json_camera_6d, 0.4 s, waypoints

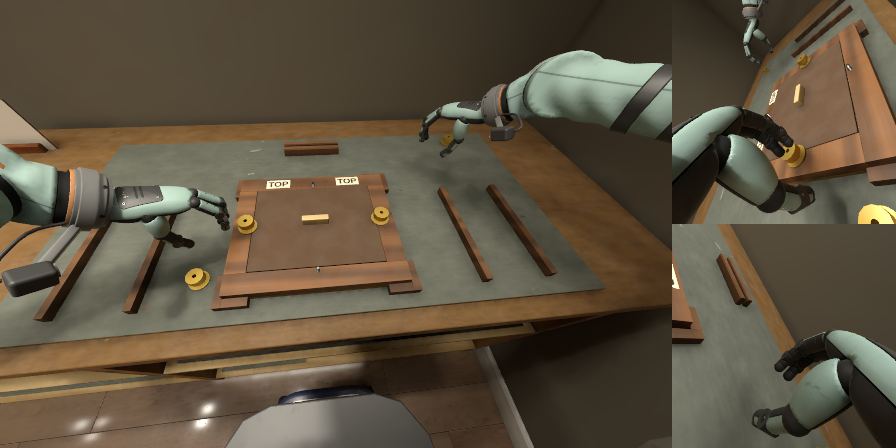R 217 -176 493, -15 48 87, -62 -73 29, 42, tips 13 12 104, 20 67 105, 6 67 105. L -201 13 343, 11 50 86, -80 56 -23, 42, tips 12 -12 104, 20 -67 105, 5 -67 105. Base. Camera 379, 3 -59 -81
{"right": {"position": [0.217, -0.176, 0.493], "rotation": [-0.769, 0.493, -0.407, -0.621, -0.728, 0.290], "gripper": 0.042, "thumb": [0.013, 0.012, 0.104], "index": [0.020, 0.067, 0.105], "middle": [0.006, 0.067, 0.105]}, "left": {"position": [-0.201, 0.013, 0.343], "rotation": [0.597, 0.658, -0.460, -0.795, 0.561, -0.231], "gripper": 0.042, "thumb": [0.012, -0.012, 0.104], "index": [0.020, -0.067, 0.105], "middle": [0.005, -0.067, 0.105]}, "base": [0.000, 0.000, 0.000]}

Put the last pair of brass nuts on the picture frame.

{"right": {"position": [0.296, -0.250, 0.570], "rotation": [-0.977, 0.148, -0.154, -0.204, -0.857, 0.473], "gripper": 0.042, "thumb": [0.013, 0.012, 0.104], "index": [0.020, 0.067, 0.105], "middle": [0.005, 0.066, 0.106]}, "left": {"position": [-0.230, 0.050, 0.334], "rotation": [0.583, 0.665, -0.467, -0.809, 0.524, -0.266], "gripper": 0.043, "thumb": [0.012, -0.012, 0.104], "index": [0.020, -0.067, 0.105], "middle": [0.005, -0.067, 0.105]}, "base": [0.000, 0.000, 0.000]}
